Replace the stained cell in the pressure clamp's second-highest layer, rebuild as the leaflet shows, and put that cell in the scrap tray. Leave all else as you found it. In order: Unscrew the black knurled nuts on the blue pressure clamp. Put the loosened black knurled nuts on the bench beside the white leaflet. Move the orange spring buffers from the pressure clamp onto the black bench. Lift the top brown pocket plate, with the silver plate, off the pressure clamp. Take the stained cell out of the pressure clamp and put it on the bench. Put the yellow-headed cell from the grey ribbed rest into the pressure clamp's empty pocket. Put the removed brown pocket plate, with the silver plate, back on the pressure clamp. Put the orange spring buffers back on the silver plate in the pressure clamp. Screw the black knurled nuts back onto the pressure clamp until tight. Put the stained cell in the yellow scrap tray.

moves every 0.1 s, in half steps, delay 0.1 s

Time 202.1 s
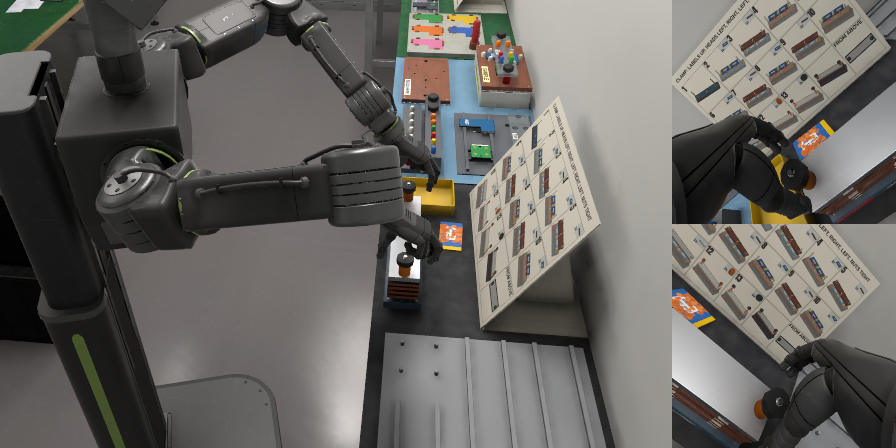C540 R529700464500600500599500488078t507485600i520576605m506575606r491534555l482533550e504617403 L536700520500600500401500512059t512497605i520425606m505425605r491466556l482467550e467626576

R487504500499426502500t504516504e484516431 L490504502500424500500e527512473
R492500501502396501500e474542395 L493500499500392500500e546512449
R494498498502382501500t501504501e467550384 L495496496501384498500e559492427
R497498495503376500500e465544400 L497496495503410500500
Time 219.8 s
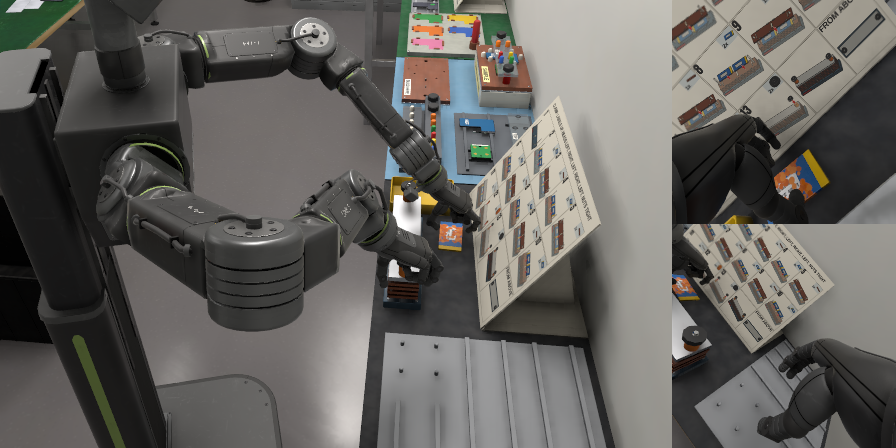C540 R523682430500600500599500512056t512505604i520573606m505573605r491534555l482533550e475610360 L557721506500600500402500519035t513493593i513428595m505463562r492466555l482467550e483639552

hold
L496510502500496500500
L494522501500494500500
L494536501500492500500
L496542499500492500500
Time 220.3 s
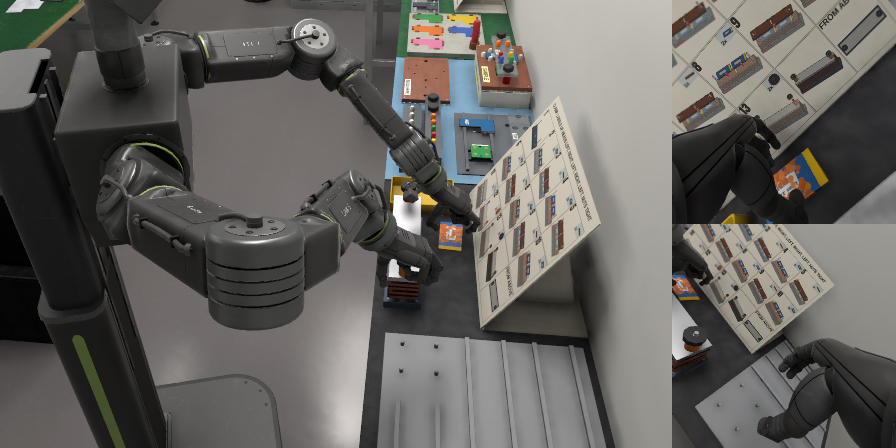C540 R523682430500600500599500512056t512505604i520573606m505573605r491534555l482533550e475610360 L557722506500600500402500517035t513493593i513428595m505463562r492466555l482467550e483640552

L497538500
L497532500
R497498500 L497522500
L497516500
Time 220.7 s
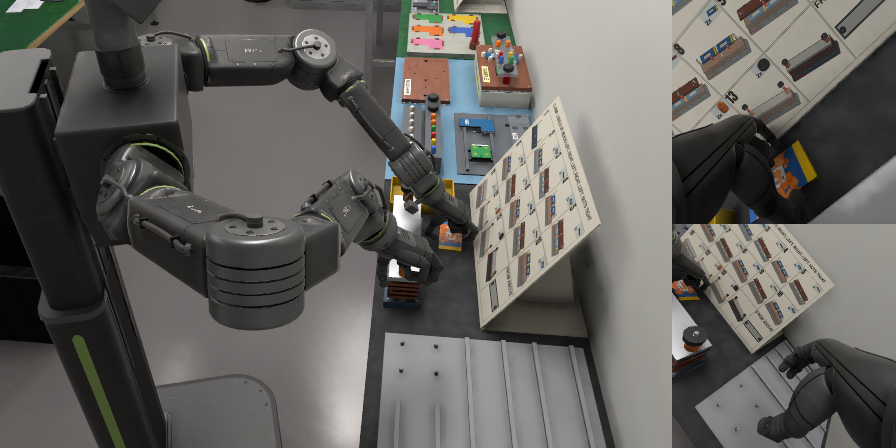C540 R523682430500600500599500512056t512505604i520573606m505573605r491534555l482533550e475610360 L557728506499600500401499514035t513493593i513428595m505463562r492466555l482467550e483645550

L497510500
hold
L496508502500500500500i500499500
hold
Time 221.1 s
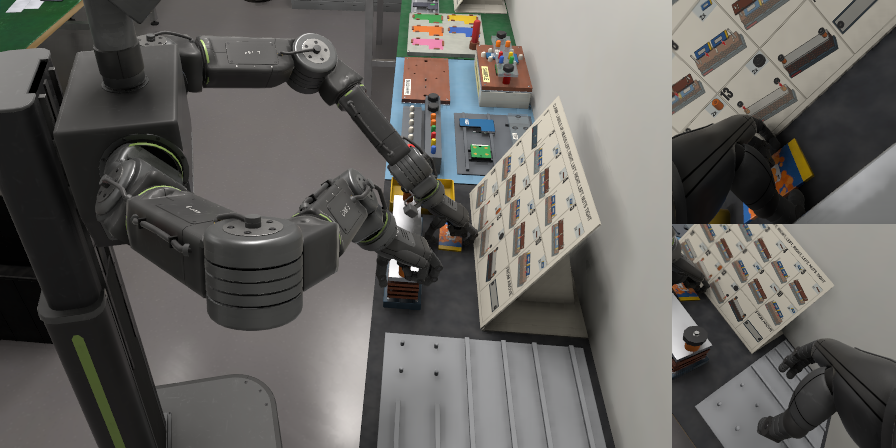C540 R523682430500600500599500512056t512505604i520573606m505573605r491534555l482533550e475610360 L557730506500600500401500514035t513493593i512428594m505463562r492466555l482467550e483646550

hold
Lt500501501
Lt501498498i501503498
Lt501491498i501509498
Lt501493499i501503500
R499498502 Lt500493499i501506499m500500498r500500499l500500499
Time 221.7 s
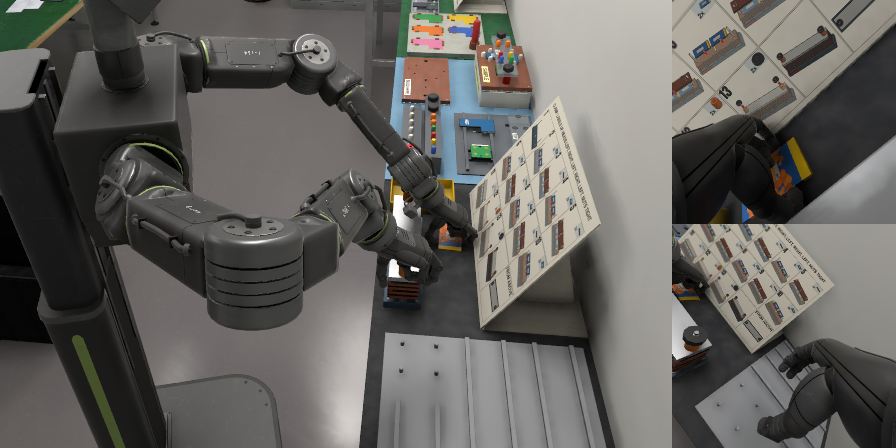C540 R523682430500600500599500512056t512505604i520573606m505573605r491534555l482533550e475610360 L557730506500600500401500514030t513490591i513432592m505463562r492466555l482467550e483646550

L497502500t500490498i501509498m500500497r500500497l500500498
L497498500t500488498i501512497l501500498
L497494500t501487497i502513496m500500497l501500498
L499486502t501488498i502512497r500500498l501499498
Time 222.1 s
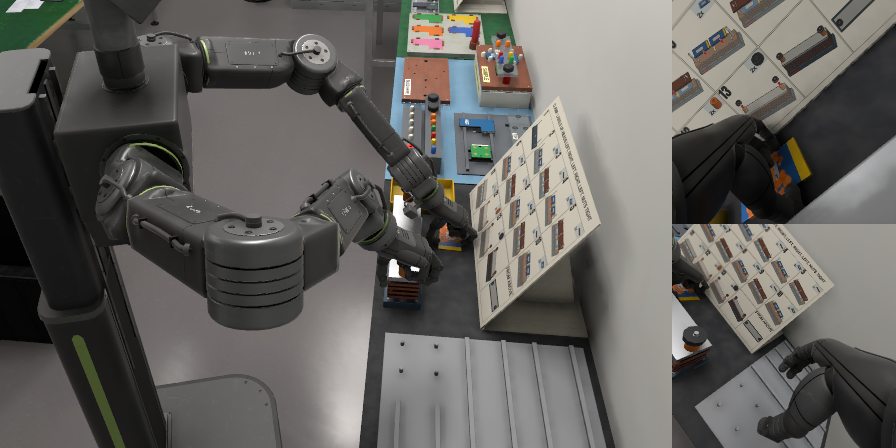C540 R523682430500600500599500512056t512505604i520573606m505573605r491534555l482533550e475610360 L557730506500600500401500514027t513488591i513433591m505463559r492466553l482467548e483647550

L499478502t501487497m500500497r500500498l500500498
L496462502i502513496r500500498l500500498e502472507
L496448502e504464508
L496442502m500500498r500500498l500500498e501462511
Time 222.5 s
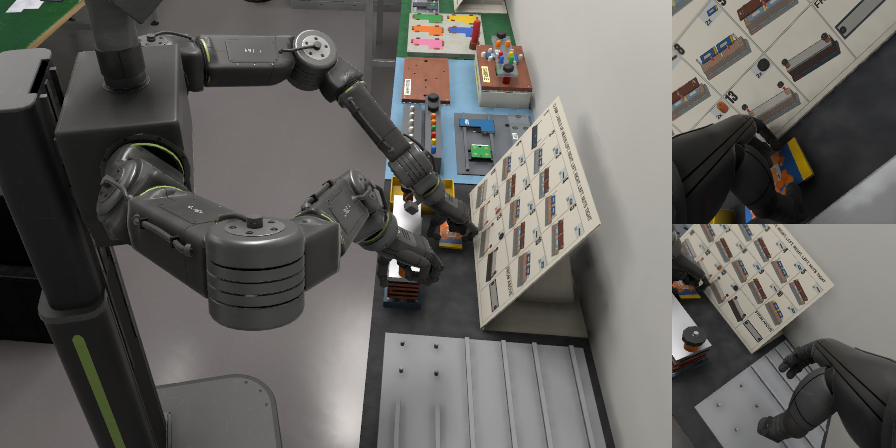C540 R523682430500600500599500512056t512505604i520573606m505573605r491534555l482533550e475610360 L557727506500600500401500514027t513487591i514433592m505463556r492466551l482467546e483645551

L497448500e501468508
L497464500e498476506
Lm500499498r500499498l500499499
hold
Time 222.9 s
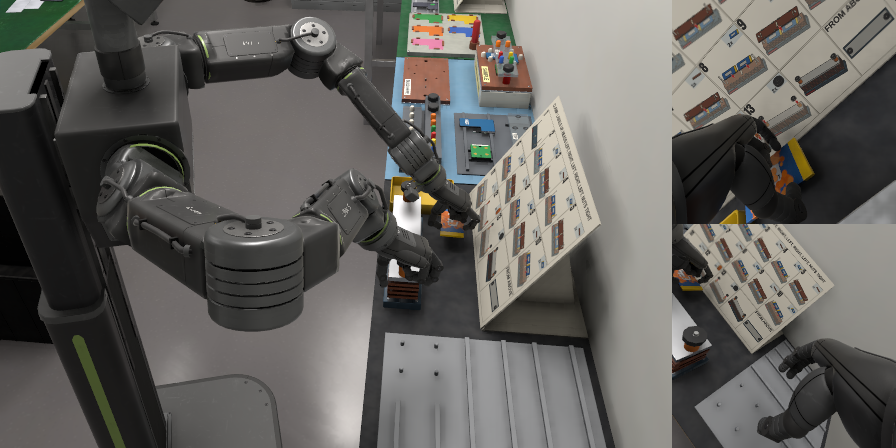C540 R523682430500600500599500512056t512505604i520573606m505573605r491534555l482533550e475610360 L557719506500600500401500514027t513487591i514433592m505463555r492466549l482467544e483639553

hold
hold
hold
L499496517
L501494534500498500500
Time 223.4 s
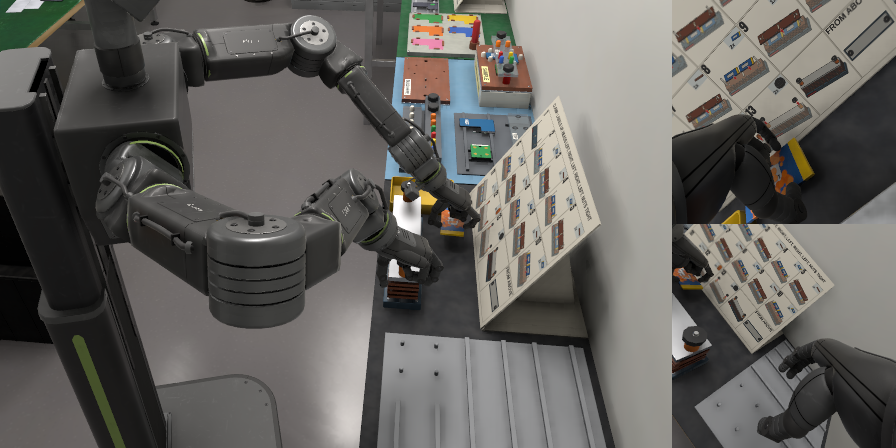C540 R523682430500600500599500512056t512505604i520573606m505573605r491534555l482533550e476610360 L557719506500600500401500514027t513487591i514433592m505462553r492465548l482466543e483638553

L506490563
L508486586500496500500
L510484606501496498500e477486545
L508484614501494498500e477486545
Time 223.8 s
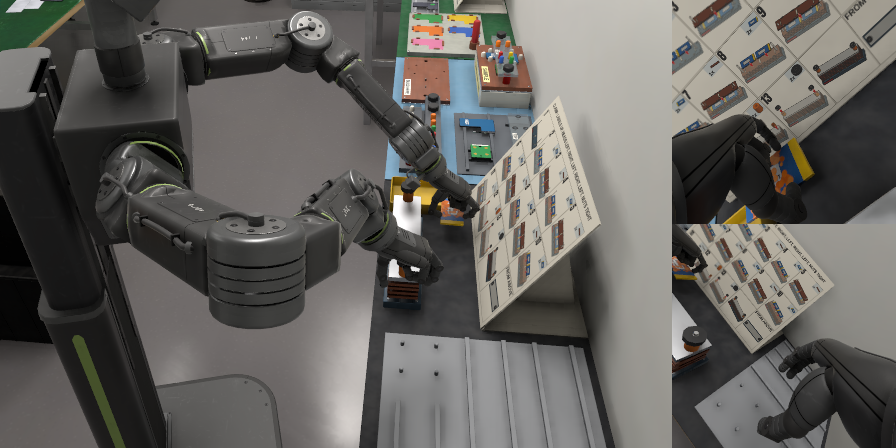C540 R523682430500600500599500512056t512505604i520573606m505573605r491534555l482533550e476610360 L558718515500600500401500513027t513487591i514433592m505462553r492465548l482466543e481637557

L498484614e469484552
L481488607500496500500
L450492585e447496573
L426498561e438504578
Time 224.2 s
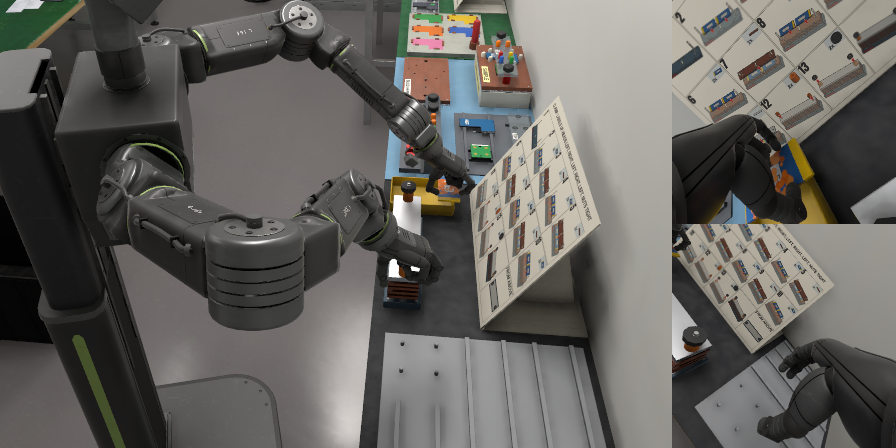C540 R523682430500600500599500512056t512505604i520573606m505573605r491534555l482533550e475610360 L557716533500600500401500510027t513487591i514433592m505462553r492465548l482466543e477635565

L420502536500498500500
L431502519
L454500507
hold
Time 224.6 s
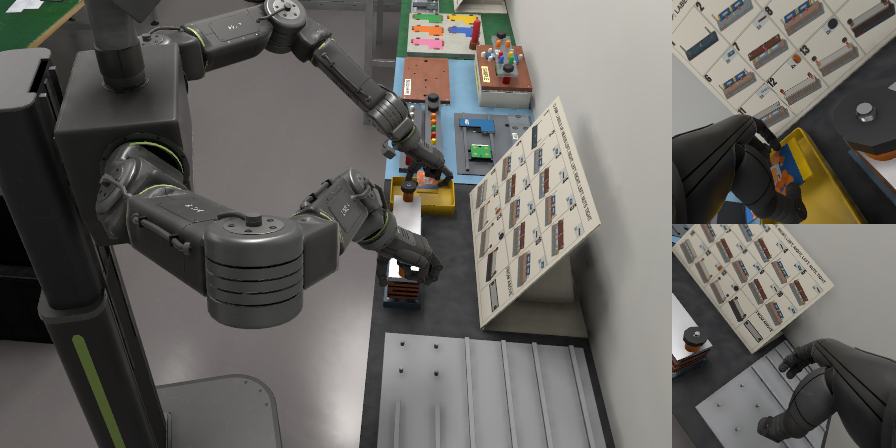C540 R523682430500600500599500512056t512505604i520573606m505573605r491534555l482533550e475610360 L546716539501600500400501509027t513487591i514433592m505462553r492465548l482466543e468636576

hold
hold
hold
L496510502
L498524503
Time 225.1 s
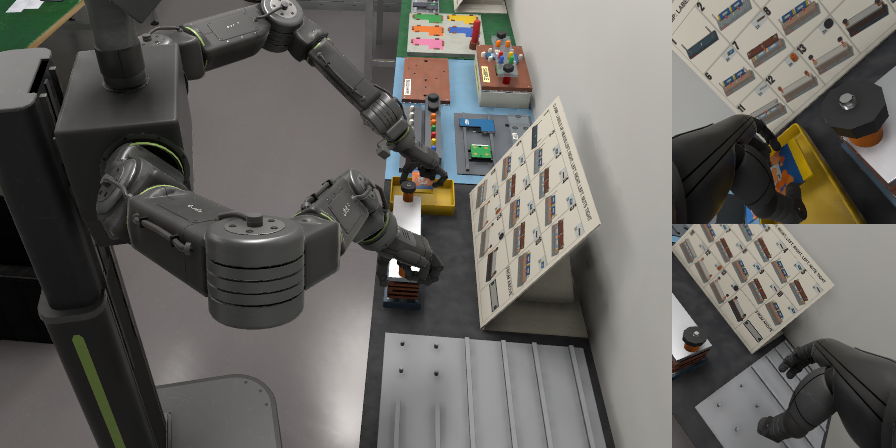C540 R523682430500600500599500512056t512505604i520573606m505573605r491534555l482533550e475610360 L545716539500600500400500509027t513487591i514433592m505462553r492465548l482466543e466636578

L498542503
L499554502
L498552499
L497544500
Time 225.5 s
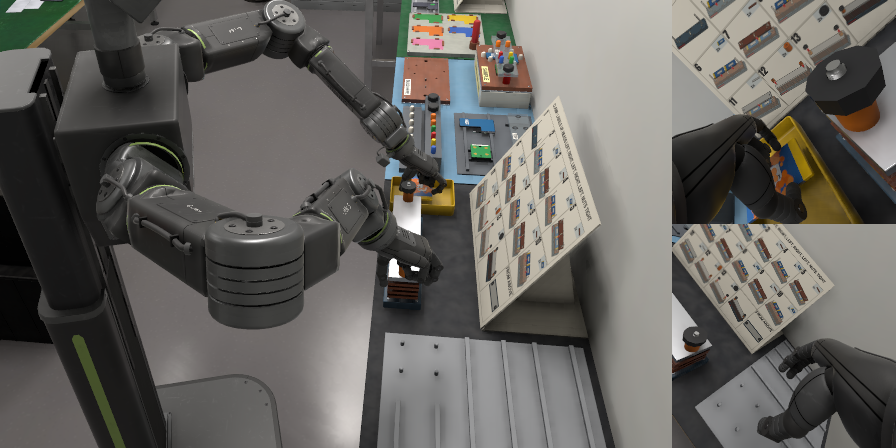C540 R523682430500600500599500512056t512505604i520573606m505573605r491534555l482533550e475610360 L544722539500600500400500509027t513487591i514433592m505462553r492465548l482466543e466639577

L498532499
L497522500500500497500
L497514500
hold
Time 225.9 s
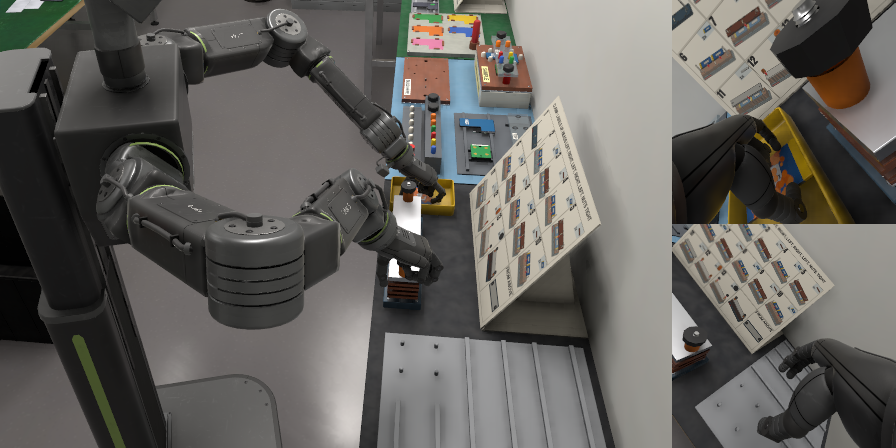C540 R523682430500600500599500512056t512505604i520573606m505573605r491534555l482533550e475610360 L545728539500600500400500510027t513487591i514433592m505462553r492465548l482466543e467643576

hold
hold
Lt501490498i501510498r500499500l500499500
Lt500497499i500503499
Lt500501500i500499500r500501500l500501500
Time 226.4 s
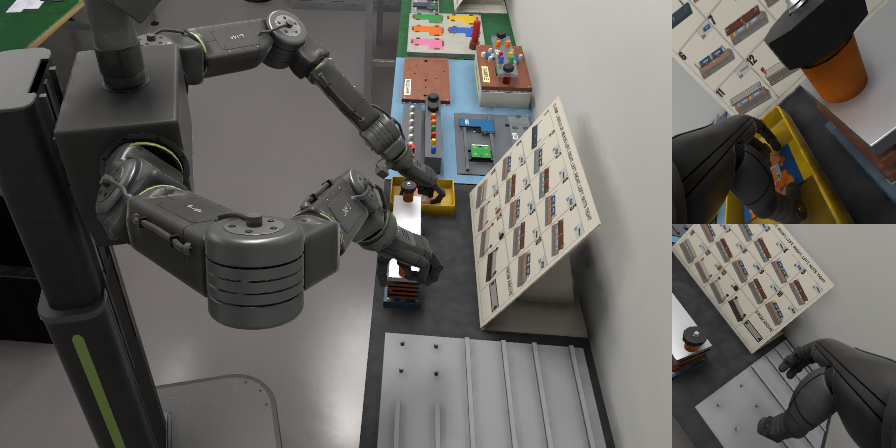C540 R523682430500600500599500512056t512505604i520573606m505573605r491534555l482533550e475610360 L545728539501600500400501509027t513487591i514433592m505462553r492465548l482466543e467644576

L498498499t500502500r500501500l500501500
L498488499t499502501i500498500
L498472499t500503501i500497501e500478503
L497444500t500506504i500494504m500501503r500500502l501500501e499458507
